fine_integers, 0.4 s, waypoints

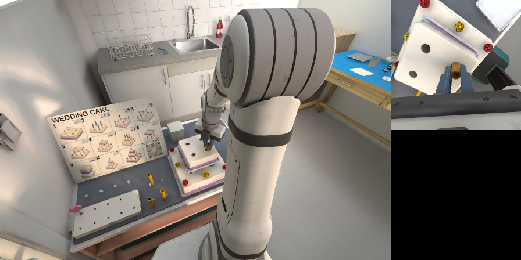R 426 -101 200, 2 1 -100, -77 -64 -2, 15. Base. Camera 0 120 744, 68 -26 -69, -36 -93 0
42551,-10145,20001,-28301,13215,-252,1455,0,0,0

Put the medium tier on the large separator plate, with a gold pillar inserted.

42442,-10119,18857,-28263,13182,-188,945,1,0,0
